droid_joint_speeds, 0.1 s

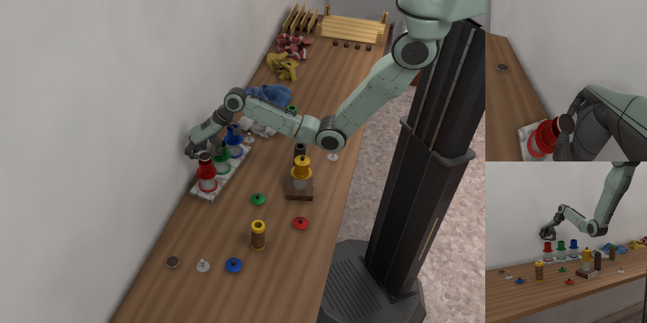R joints 39 21 88 17 -75 -26, 606 -334 1016, 1 1 -100, 98 -22 1, 21, tips 22 29 129, 23 83 130, 8 53 78, -13 50 69. Torso joints 821. Base. Camera 902 842 2180, -25 -67 -70, -93 38 -3

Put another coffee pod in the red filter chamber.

[0.00, 0.00, -0.03, -0.01, 0.03, -0.03, 0.95, 0.000, 0.000, 0.000, 0.000, 0.000, 0.000, 0.000, 0.000, 0.000, 0.000, 0.000, 0.000, 0.000, 0.000, 0.000, 0.00]
